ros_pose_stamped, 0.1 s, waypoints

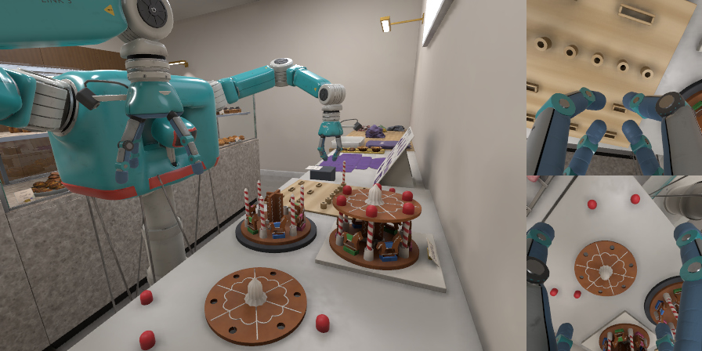R 334 -246 1136, 0 0 -100, 0 100 0, 126, tips 0 -73 123, 72 0 123, 0 72 123, -72 0 123. L 461 378 1028, -1 -1 -100, 83 -55 0, 26, tips 0 20 123, 20 0 123, 0 -20 123, -20 0 123. Base. Camera 671 -536 1224, -45 85 -27, 89 45 -5
right_pose: {position: {x: 0.3340, y: -0.2459, z: 1.1362}, orientation: {x: 0.000, y: 1.000, z: -0.002, w: 0.001}}
right_gripper: {position: 0.1261}
right_thumb: {thumb_x: 0.0000, thumb_y: -0.0726, thumb_z: 0.1232}
right_index: {index_x: 0.0724, index_y: 0.0000, index_z: 0.1233}
right_middle: {middle_x: 0.0000, middle_y: 0.0724, middle_z: 0.1233}
right_ring: {ring_x: -0.0724, ring_y: 0.0000, ring_z: 0.1233}
left_pose: {position: {x: 0.4606, y: 0.3782, z: 1.0283}, orientation: {x: 0.881, y: 0.473, z: -0.005, w: 0.004}}
left_gripper: {position: 0.0261}
left_thumb: {thumb_x: 0.0000, thumb_y: 0.0198, thumb_z: 0.1231}
left_index: {index_x: 0.0195, index_y: 0.0000, index_z: 0.1231}
left_middle: {middle_x: 0.0000, middle_y: -0.0197, middle_z: 0.1230}
left_ring: {ring_x: -0.0198, ring_y: 0.0000, ring_z: 0.1228}
base: {forward: 0.0000, left: 0.0000, turn_left: 0.000}

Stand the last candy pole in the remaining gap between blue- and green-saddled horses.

right_pose: {position: {x: 0.3345, y: -0.2459, z: 1.1364}, orientation: {x: 0.000, y: 1.000, z: 0.000, w: -0.001}}
left_pose: {position: {x: 0.4668, y: 0.4052, z: 1.0279}, orientation: {x: 0.896, y: 0.445, z: -0.005, w: 0.002}}
left_gripper: {position: 0.0252}
left_thumb: {thumb_x: 0.0000, thumb_y: 0.0186, thumb_z: 0.1231}
left_index: {index_x: 0.0194, index_y: 0.0000, index_z: 0.1228}
left_middle: {middle_x: 0.0000, middle_y: -0.0194, middle_z: 0.1228}
left_ring: {ring_x: -0.0201, ring_y: 0.0000, ring_z: 0.1229}
base: {forward: 0.0003, left: 0.0001, turn_left: -0.001}
